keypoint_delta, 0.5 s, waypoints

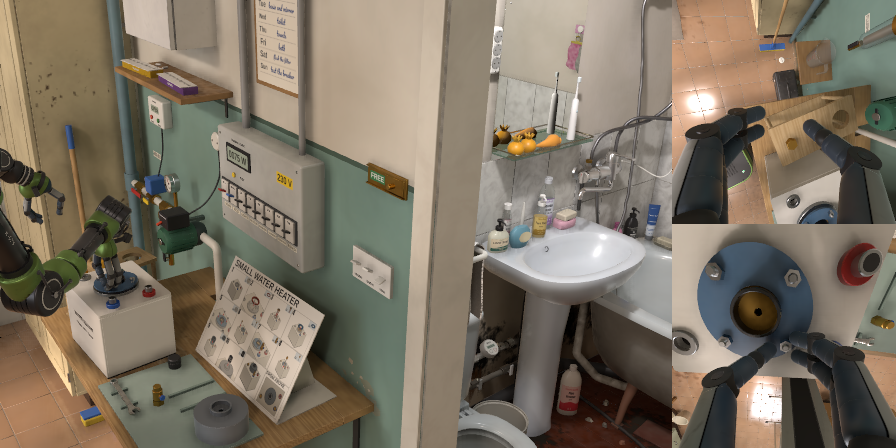R -619 970 1811, 1 100 -1, 75 -1 -66, 14, tips 0 -17 146, 12 14 146, -12 14 146. L -866 886 2090, 11 94 33, 91 -22 35, 42, tips 0 30 146, 12 -28 146, -12 -29 147. Base. Camera 1207, 0 40 92, 100 -1 0

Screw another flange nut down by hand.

R499502498501500480495500528t500504499i500493500m500498500 L500500499503499502495501499t500500499i500499500m500499500 B500500500
